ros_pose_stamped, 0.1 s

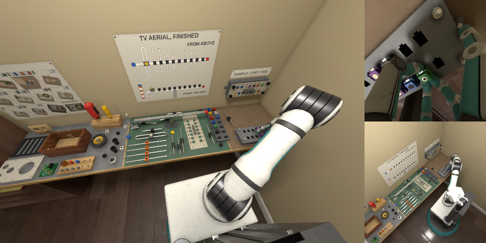R 351 -537 47, 1 3 -100, -100 8 -1, 20, tips 0 -20 144, 89 -29 145, 6 16 144, -6 16 144, -89 -29 145. Base. Camera 16 166 757, 63 -14 -77, -23 -97 0
pose: {position: {x: 0.3507, y: -0.5373, z: 0.0466}, orientation: {x: -0.677, y: 0.736, z: 0.007, w: 0.013}}
gripper: {position: 0.0197}
thumb: {thumb_x: 0.0000, thumb_y: -0.0197, thumb_z: 0.1442}
index: {index_x: 0.0893, index_y: -0.0285, index_z: 0.1446}
middle: {middle_x: 0.0062, middle_y: 0.0157, middle_z: 0.1440}
ring: {ring_x: -0.0063, ring_y: 0.0158, ring_z: 0.1443}
little: {little_x: -0.0894, little_y: -0.0292, little_z: 0.1447}
base: {forward: 0.0000, left: 0.0000, turn_left: 0.000}

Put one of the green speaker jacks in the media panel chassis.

pose: {position: {x: 0.3506, y: -0.5373, z: 0.0472}, orientation: {x: -0.677, y: 0.736, z: 0.009, w: 0.012}}
gripper: {position: 0.0198}
thumb: {thumb_x: 0.0000, thumb_y: -0.0199, thumb_z: 0.1439}
index: {index_x: 0.0896, index_y: -0.0289, index_z: 0.1446}
middle: {middle_x: 0.0064, middle_y: 0.0159, middle_z: 0.1432}
ring: {ring_x: -0.0065, ring_y: 0.0160, ring_z: 0.1435}
little: {little_x: -0.0893, little_y: -0.0294, little_z: 0.1445}
base: {forward: -0.0001, left: 0.0002, turn_left: 0.000}
